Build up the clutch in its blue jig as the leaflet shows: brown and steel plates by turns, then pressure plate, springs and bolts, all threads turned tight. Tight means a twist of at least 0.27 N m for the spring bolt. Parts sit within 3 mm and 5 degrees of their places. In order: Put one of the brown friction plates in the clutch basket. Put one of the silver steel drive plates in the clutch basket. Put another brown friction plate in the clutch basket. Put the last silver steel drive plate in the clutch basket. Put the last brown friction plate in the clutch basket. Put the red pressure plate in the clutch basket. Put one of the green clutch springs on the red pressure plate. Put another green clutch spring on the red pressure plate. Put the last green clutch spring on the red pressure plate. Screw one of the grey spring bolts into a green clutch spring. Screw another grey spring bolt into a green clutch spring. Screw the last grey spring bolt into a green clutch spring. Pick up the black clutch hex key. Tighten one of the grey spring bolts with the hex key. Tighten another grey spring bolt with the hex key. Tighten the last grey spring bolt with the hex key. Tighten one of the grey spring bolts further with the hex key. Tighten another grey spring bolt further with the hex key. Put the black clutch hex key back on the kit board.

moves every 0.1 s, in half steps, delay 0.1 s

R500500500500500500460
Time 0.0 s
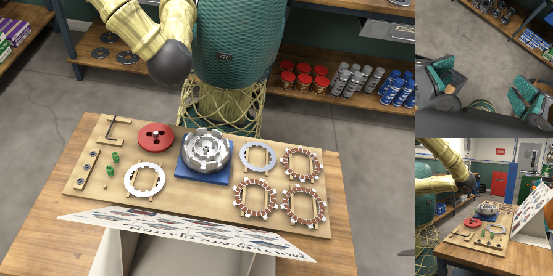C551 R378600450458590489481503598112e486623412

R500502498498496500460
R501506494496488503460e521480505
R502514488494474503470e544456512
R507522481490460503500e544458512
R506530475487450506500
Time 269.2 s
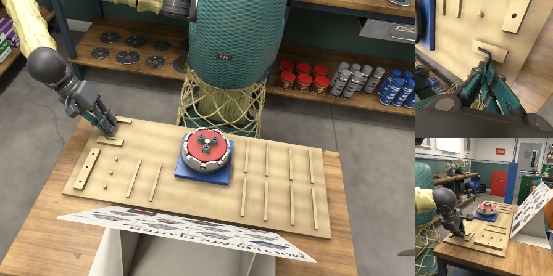C551 R440677405553584493417554513004e358624517

hold
R500500500500498500510
R500500500500498500507
R502498500500500500500
hold
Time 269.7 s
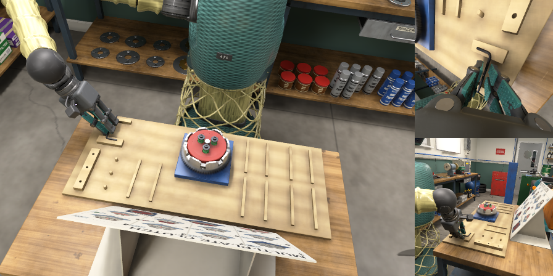C551 R440677405553584493417554513015e358624517

hold
R496492501
R490482501
R484468504498500502500
R483458511495502507500
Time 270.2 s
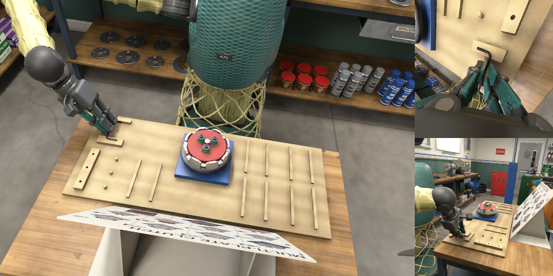C551 R439675405553584493417554513013e358624518

R488452516492504515500
R495450521487504524500e500488524
R503452524484504529500
R508456527484506531500
R508454529483508533500
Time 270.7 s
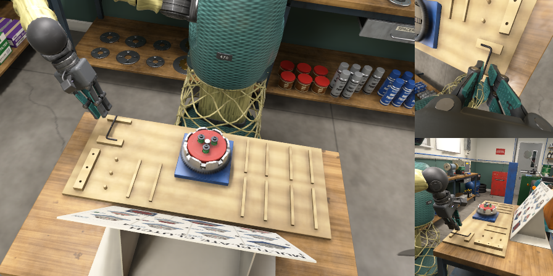C551 R436663410539591483410541511013e357621525

R508454527483506533500
R508454527483506533500
R508454527482506531500
R508456527484506531500
R508460525486506526500
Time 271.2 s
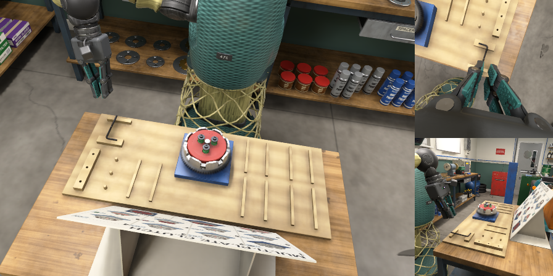C551 R438651418510594466402515512013e358614530

R507472517491504520500
R504482512494502513500
hold
hold
hold
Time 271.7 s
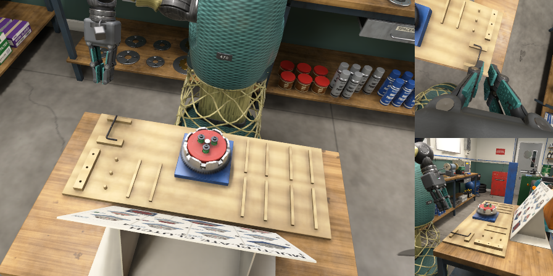C551 R439644422494590458401500515013e360610531

hold
hold
hold
hold
hold
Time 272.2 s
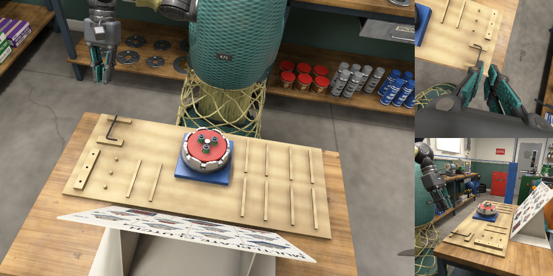C551 R439644422494591458401500515013e360610531

hold
hold
hold
hold
hold
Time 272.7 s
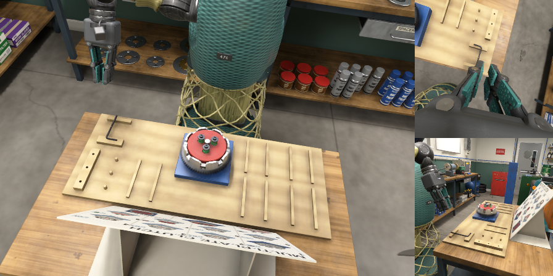C551 R439644422494591458401500515013e360610531

done
